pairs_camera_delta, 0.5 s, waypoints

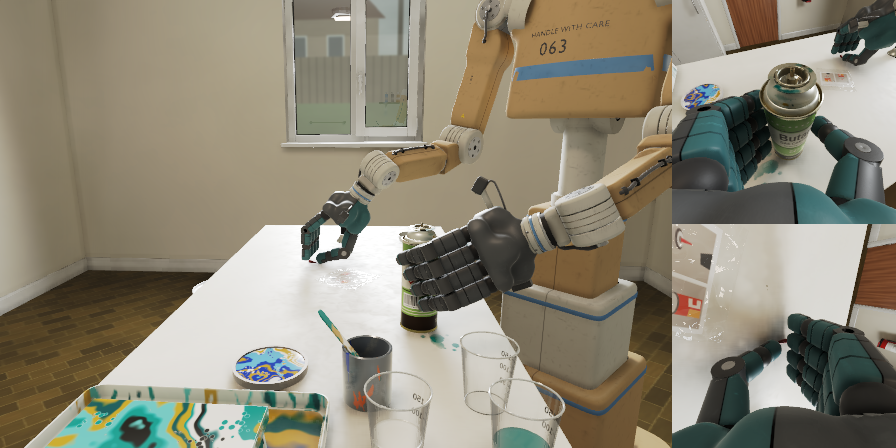R -46 71 1191, -57 76 30, -79 -61 3, 7, tips 0 -18 180, 43 15 184, 14 15 184, -14 15 184, -43 15 184. L 158 86 796, -77 37 52, 48 -20 86, 59, tips 0 52 180, 43 -32 183, 14 -33 183, -14 -32 183, -43 -32 183. Camera 365, -1 -98 -22

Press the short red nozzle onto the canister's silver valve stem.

R: position x=-6 y=+0 z=+2 rotation rx=+0.7 ry=-0.6 rz=+5.0 grip=+3 thumb thumb_x=+0 thumb_y=-3 thumb_z=+1 index index_x=+0 index_y=+0 index_z=+0 middle middle_x=+0 middle_y=+0 middle_z=+0 ring ring_x=+0 ring_y=+0 ring_z=+0 little little_x=+0 little_y=+0 little_z=+0 | L: position x=+0 y=+0 z=+0 rotation rx=-0.1 ry=+0.0 rz=+0.1 grip=-15 thumb thumb_x=+0 thumb_y=-16 thumb_z=-2 index index_x=+0 index_y=+8 index_z=-2 middle middle_x=+0 middle_y=+8 middle_z=-2 ring ring_x=+0 ring_y=+8 ring_z=-2 little little_x=+0 little_y=+8 little_z=-2
